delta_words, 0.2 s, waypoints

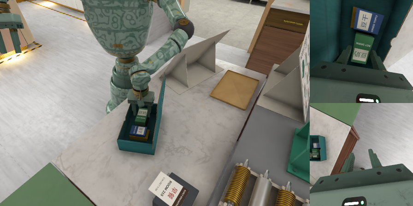R -536 331 606, 2 91 -41, -100 0 -5, 42. L -60 632 557, 0 100 -8, -99 1 16, 58. Base. Camera 702, 0 71 70, 100 0 0

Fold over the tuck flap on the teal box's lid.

R away 1 tipaway 0 L left 2 up 46 tipaway 0 B500500500
